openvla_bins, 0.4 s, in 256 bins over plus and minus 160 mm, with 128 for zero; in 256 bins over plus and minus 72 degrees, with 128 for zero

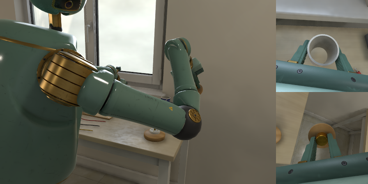R 229 -18 899, 44 62 65, 86 -50 -10, 27. L -88 -7 1429, 39 51 77, 82 19 -55, 57. Base. Camera 477, 3 -96 -27

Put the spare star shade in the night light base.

128 128 128 128 128 128 1 156 128 57 127 145 132 118 128 128 128
